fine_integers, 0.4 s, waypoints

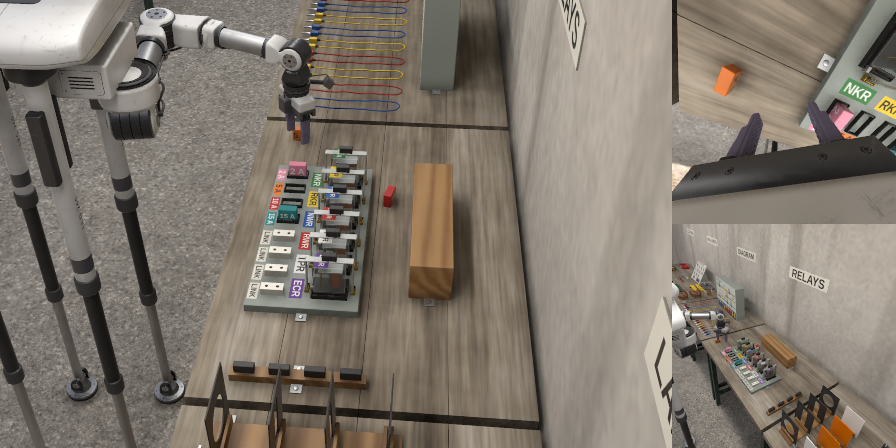R 559 289 86, -1 -1 -100, 60 -80 0, 64. Base. Camera 854 -1577 1312, -8 77 -63, 100 10 -1
55935,28923,8583,29793,9868,-194,6368,0,0,0

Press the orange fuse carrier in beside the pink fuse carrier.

55095,36708,8487,26329,17019,-114,6368,7,2,0
